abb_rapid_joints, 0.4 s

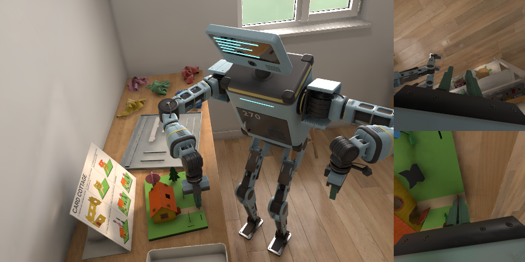R joints 112 20 -104 83 -96 64 17, 572 -57 39, 15 14 -98, -74 67 -2, 2. L joints 124 93 -96 132 -89 92 -51, 331 417 152, 0 0 -100, 100 0 0, 30. Torso joints 418. Base. Camera 1228 553 1036, -62 -54 -57, -60 79 -10
T_ROB_R: MoveAbsJ [112.0,20.0,-103.6,82.8,-95.9,63.8,16.8], vmax, fine, tool0;
T_ROB_R: g_MoveTo 1.7;
T_ROB_L: MoveAbsJ [123.8,93.0,-96.0,131.8,-89.0,92.1,-51.2], vmax, fine, tool0;
T_ROB_L: g_MoveTo 29.9;
Set_torso [417.5];
Set_base [0.0,0.0,0.0];

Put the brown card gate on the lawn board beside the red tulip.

T_ROB_R: MoveAbsJ [111.5,19.9,-103.8,82.4,-96.2,63.4,16.8], vmax, fine, tool0;
T_ROB_R: g_MoveTo 0.0;
T_ROB_L: MoveAbsJ [123.8,92.9,-96.0,131.7,-89.0,92.1,-51.2], vmax, fine, tool0;
Set_base [0.1,0.0,0.0];
